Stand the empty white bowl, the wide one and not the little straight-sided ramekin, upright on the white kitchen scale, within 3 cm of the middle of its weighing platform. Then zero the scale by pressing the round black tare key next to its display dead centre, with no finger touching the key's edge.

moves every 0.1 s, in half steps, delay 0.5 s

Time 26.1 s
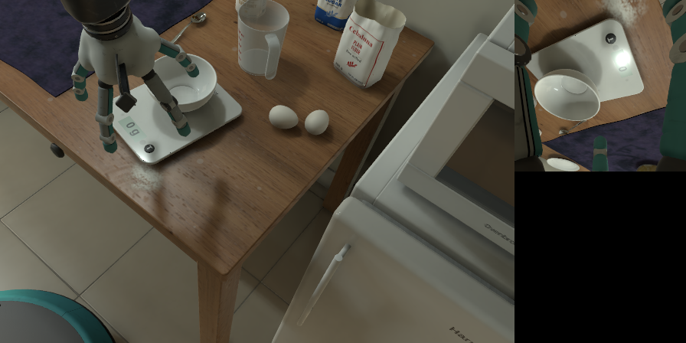C556 R468629372511598514423500564158t500409646i586472646m553572646r447573647l414472647e422484320

hold
hold
hold
hold
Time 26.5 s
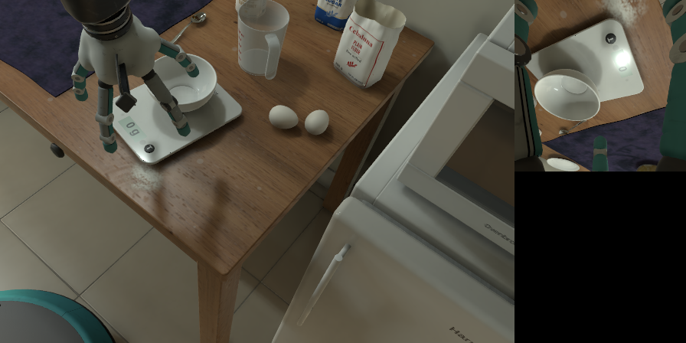C556 R468629372511598514423500564158t500410646i586472646m553572646r447573647l414472647e422484320

hold
hold
hold
hold
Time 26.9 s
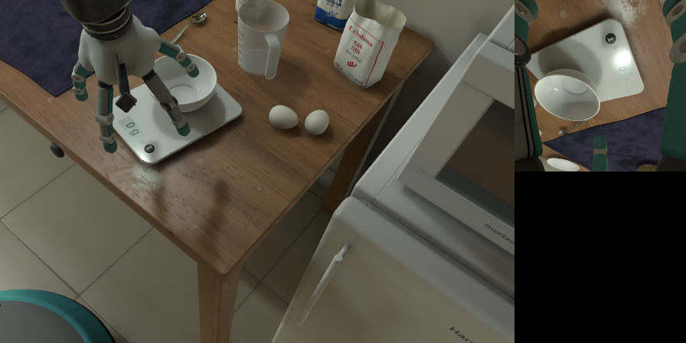C556 R468629372511598514423500564158t500410646i586472646m553572646r447573647l414472647e422484320

done
